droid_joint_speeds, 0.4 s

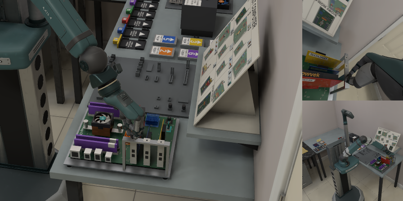R joints -61 44 86 10 0, 376 602 151, 2 4 -100, 48 88 5, 2, tips 17 35 124, 16 58 125, 7 45 64. Torso joints 624. Base. Camera 1377 802 1040, -79 -12 -60, -16 99 2

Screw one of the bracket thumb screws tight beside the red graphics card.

[0.00, 0.00, 0.00, 0.00, 0.00, 0.96, -0.028, -0.001, 0.002, 0.025, 0.002, 0.002, 0.000, -0.002, 0.004, 0.000, 0.000, 0.000, 0.000]
